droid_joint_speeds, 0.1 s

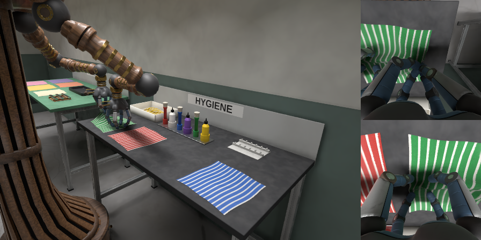R joints 37 54 -112 114 48 -88 41, 450 -12 19, 0 0 -100, 71 71 0, 55, tips 0 -38 179, 39 1 179, 0 37 178, -38 1 178. L joints 62 62 -118 127 51 -88 28, 445 179 64, 0 0 -100, -71 71 0, 0, tips 0 3 181, 15 0 172, 4 -11 174, -9 -6 183. Torso joints 463. Base. Camera -206 -1243 529, 66 67 -33, 72 -70 2

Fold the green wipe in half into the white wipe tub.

[0.00, 0.00, 0.00, 0.00, 0.00, 0.00, 0.00, 0.73, 0.000, 0.000, 0.000, 0.023, 0.001, -0.003, 0.001, -0.012, -0.003, 0.019, -0.006, 0.001, 0.00, 0.00, 0.00, 0.00, 0.00, 0.00, 0.00, 1.00, 0.000, 0.000, 0.000, 0.000, 0.000, 0.000, 0.000, 0.000, 0.000, 0.000, 0.000, 0.000, 0.000, 0.000, 0.000, 0.00]
